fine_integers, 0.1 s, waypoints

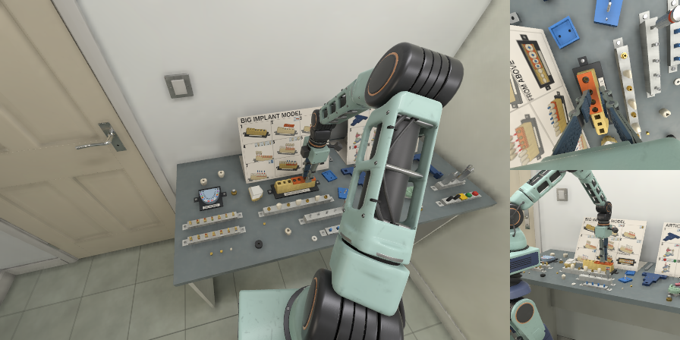R 551 -107 86, -1 0 -100, -98 -20 1, 21. Base. Camera -1 133 742, 67 -2 -74, -3 -100 0
55115,-10743,8596,24305,-19811,-150,2140,0,0,0

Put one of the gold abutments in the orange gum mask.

53347,-12517,8842,24324,-19791,-65,1776,19,-6,-1
